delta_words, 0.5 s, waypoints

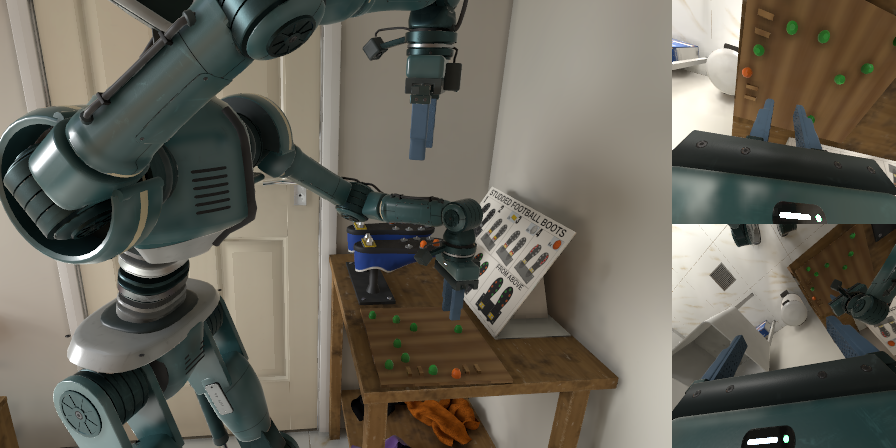R 128 95 656, 0 100 0, 28 0 96, 110. L 253 466 835, 0 100 0, -17 0 99, 28. Base. Camera 583, 1 32 95, 100 -2 0

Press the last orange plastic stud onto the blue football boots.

R right 0 L right 3 down 55 near 73 cw 2 B500500500
